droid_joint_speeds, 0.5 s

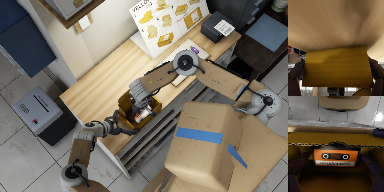R joints 96 -6 -119 72 -63 9 80, 426 -60 19, 7 0 -100, 0 100 0, 109, tips 0 -64 146, 0 63 147. L joints 80 16 -116 64 -19 38 -35, 430 4 21, -16 -77 -62, 98 -20 0, 103, tips 0 62 146, 0 -57 147. Torso joints 482. Base. Camera -8 224 1347, 33 -24 -91, -69 -72 -6

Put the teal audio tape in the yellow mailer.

[0.31, 0.13, 0.22, 0.23, -0.24, 0.16, 0.05, 0.15, 0.000, 0.002, 0.000, 0.000, -0.002, 0.000, 0.00, 0.00, 0.00, 0.00, 0.00, 0.00, 0.00, 0.30, 0.000, 0.000, 0.000, 0.000, 0.000, 0.000, 0.000, 0.000, 0.000, 0.000]
